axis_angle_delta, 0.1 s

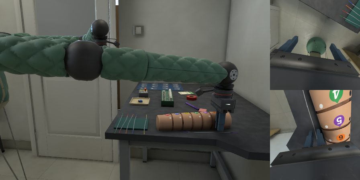R 1101 -167 805, 0 0 -100, 10 99 0, 13. L 616 179 989, 0 0 -100, 0 -100 0, 110. Camera 729 -882 1112, 6 98 -21, 100 -6 0

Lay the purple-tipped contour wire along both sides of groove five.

right position: 0.1 0.0 -0.1; rotation: -0.14 -0.79 -0.60 0.1
left position: 0.0 0.0 0.0; rotation: 0.60 -0.79 0.13 0.1
